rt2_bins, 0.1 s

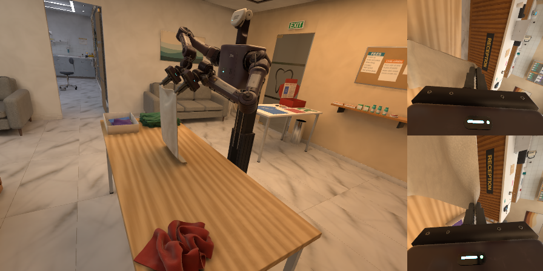R 540 -124 1245, 77 0 -64, 64 0 77, 4. L 542 131 1245, 77 0 -64, 64 0 77, 4. Base. Camera 957 1106 1423, -50 -79 -36, -86 49 11

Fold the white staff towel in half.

0 128 128 128 128 128 128 255 127 128 128 128 128 128 252 128 128 128
